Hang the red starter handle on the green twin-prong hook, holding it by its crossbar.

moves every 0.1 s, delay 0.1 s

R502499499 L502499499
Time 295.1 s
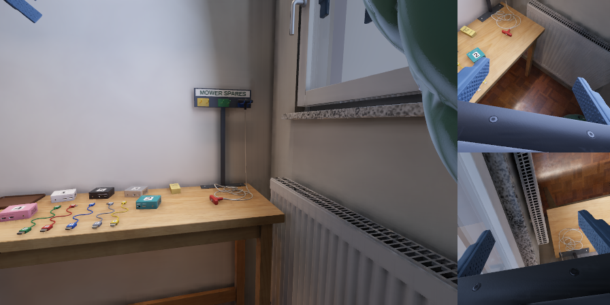C507 R565437389500600500403500477110e518440288 L422451348558559556565506425110e327519280

R502497499 L501497499
R502493499e500496506 L501492499e500497502
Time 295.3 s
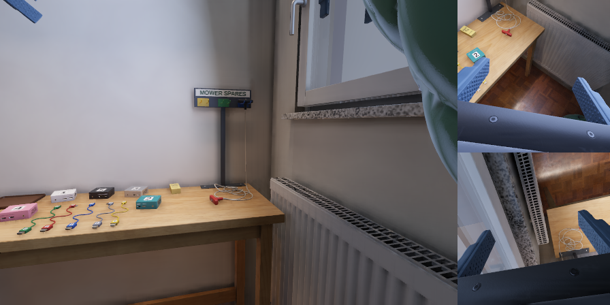C507 R565436389500600500403500477110e518440288 L422451348558559556565506425110e327519281

R502488499e499489506 L502486499e499491501
R502482498e499484506 L502481498e499485501
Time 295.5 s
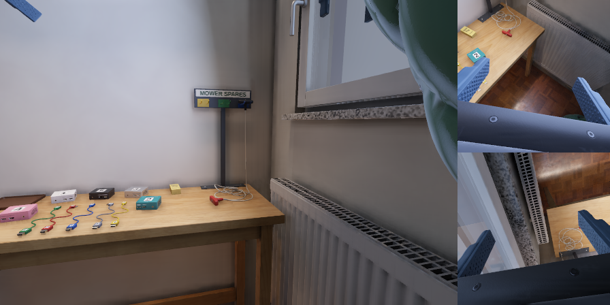C507 R565437389500600500403500477110e518440288 L422451348559559556565506425110e327519280

R501477498e500483507 L502477498e500483502
R501473499e503482509 L502472499e502479504
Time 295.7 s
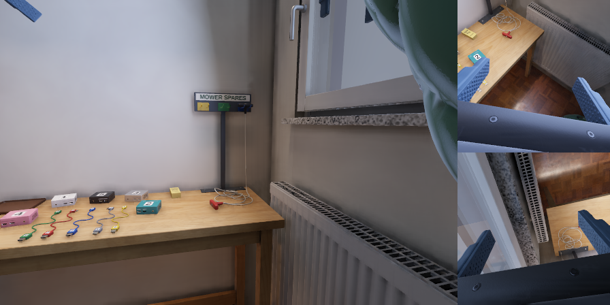C507 R565436389500600500403500477110e518440288 L422451348558559556565506425110e327519281

R502476500e502482509 L502474500e501481503
R502480500e500483507 L502479500e500484502
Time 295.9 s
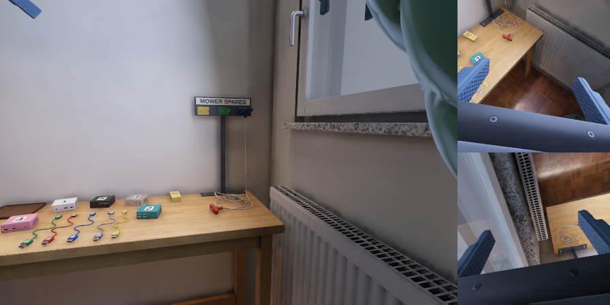C507 R565435389500600500403500477110e519440288 L422449348558559556565506425110e328518281

R501479499e499482507 L501479499e499484502
R501478498e499481507 L501478499e499483501
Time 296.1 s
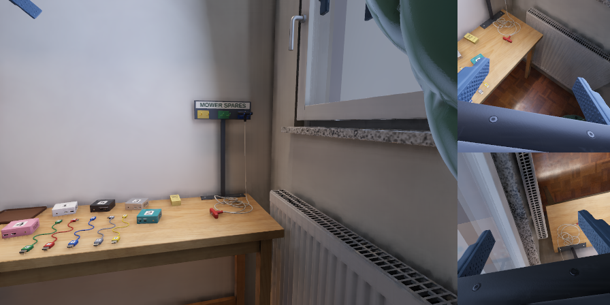C507 R565435389500600500403500477110e519440288 L422449348558559556565506425110e328518281

R502478498e500481507 L502478499e499482501
R502478499e501481507 L502477499e500482502
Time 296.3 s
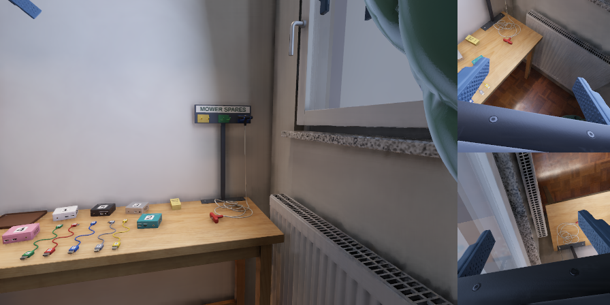C507 R565435389500600500403500477110e519440288 L422450348558559556565506425110e328518281

R502478499e500482507 L502477499e500483502
R502479499e500482507 L502478499e500483502
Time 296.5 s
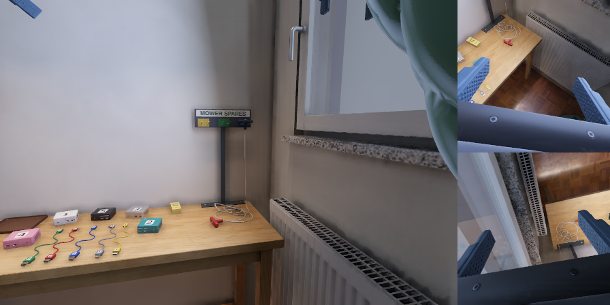C507 R565435389500600500403500477110e519440288 L422449348558559556565506425110e328518281

R502480499e499482507 L501479499e499484502
R502479499e499482507 L501479498e499483502
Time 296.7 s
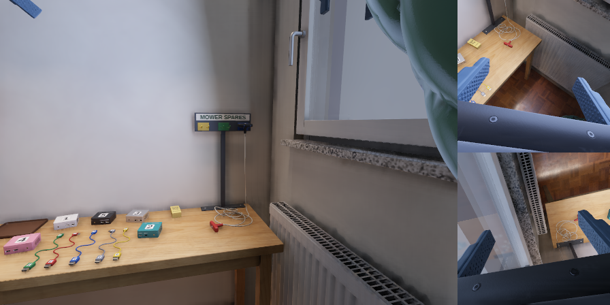C507 R565435389500600500403500477110e519440288 L422449348558559556565506425110e328518281

R501480499e499482507 L502479498e499484501
R501478499e500482507 L502478499e500482502
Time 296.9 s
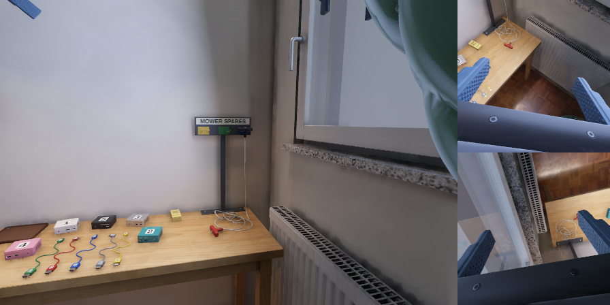C507 R565435389500600500403500477110e519440288 L422450347558559556565506425110e328518281

R502478498e500482507 L502478499e500483502
R503482498e499482506 L502481499e499485501
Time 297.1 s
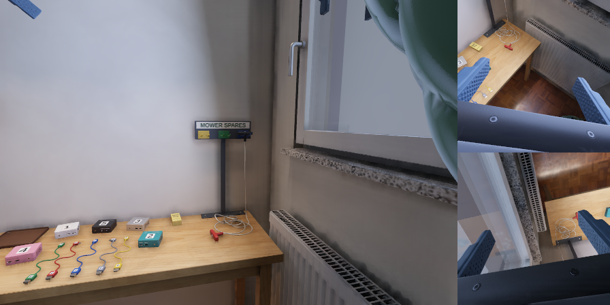C507 R565435389500600500403500477110e519440288 L422450347558559556565506425110e328518281

R502488499e497484505 L502487499e497489500
R501493499e498492506 L502493499
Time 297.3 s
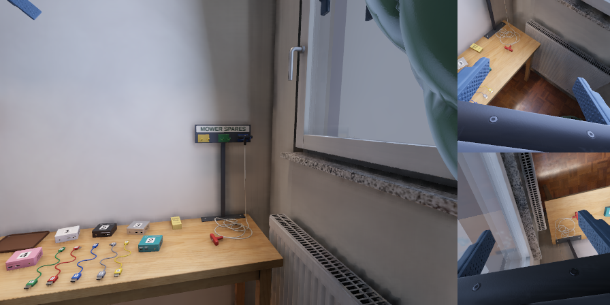C507 R565437389500600500403500477110e518440287 L422451347558559556565506425110e327519280

L501497499
hold
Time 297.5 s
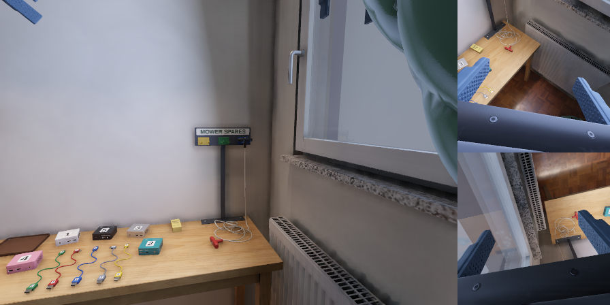C507 R565437389500600500403500477110e518440287 L422452348558559556565506425110e327519280

hold
hold
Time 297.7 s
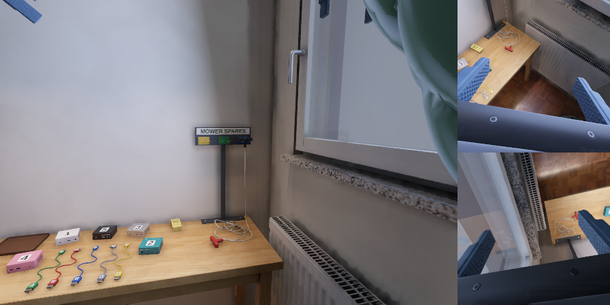C507 R565437389500600500403500477110e518440287 L422451348558559556565506425110e327519280

L504502502
L506507507499501501500
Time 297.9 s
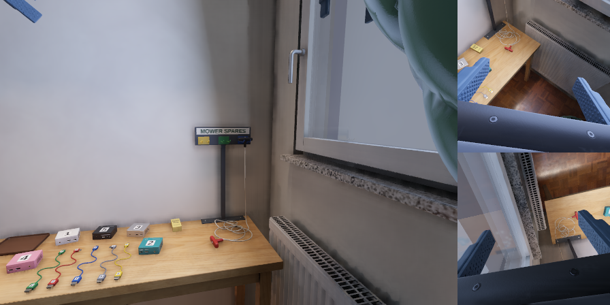C507 R565437389500600500403500477110e518440287 L423452348558559556565506425110e327519280

L509515515
R502500500 L512522522498501502500
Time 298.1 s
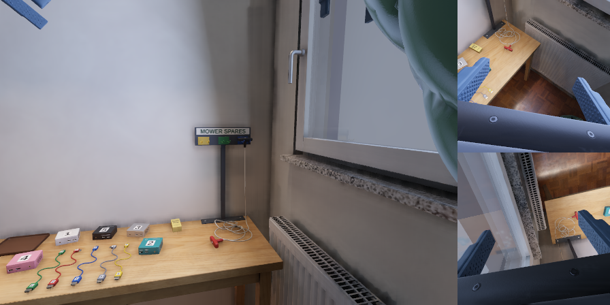C507 R565437389500600500403500477110e518440288 L424455351558560554565506424110e327521282

L515530529498502503500
L518535533497502503500
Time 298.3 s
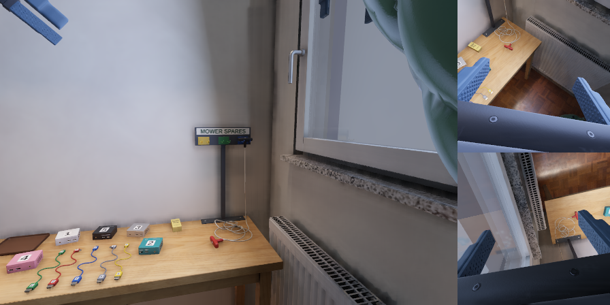C507 R565437389500600500403500477110e518440288 L427462358558562553563506423110e329523286

L520539536497502503500
L520539536497503503500
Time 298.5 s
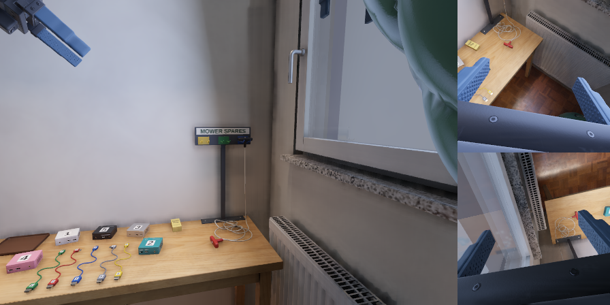C507 R565437389500600500403500477110e518440287 L431471366557565550562505422110e330527290

L520541537497503503500
L520543538497502503500
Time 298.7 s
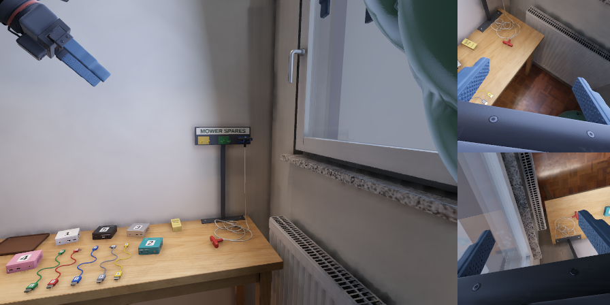C507 R565437389500600500403500477110e518440287 L435480374557567547560505420110e333530295

L520543537497502503500
L520543536497503504500e513516522
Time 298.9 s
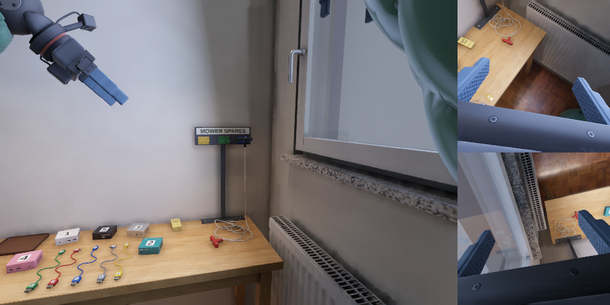C507 R565437389500600500403500477110e518440287 L439490383556570544559504419110e335534300

L519542536497503503500
L520542536497502503491
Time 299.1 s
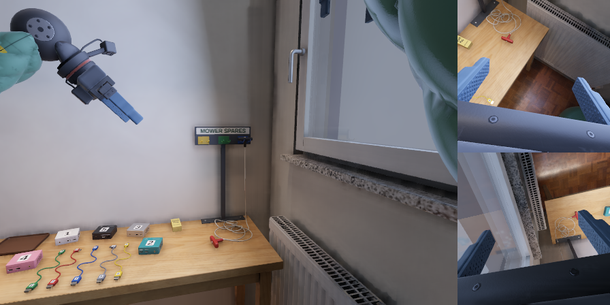C507 R565437388500600500403500477110e518440287 L443500391556572541556503418110e338537304

L520544536497502503500
L520543535498503503483
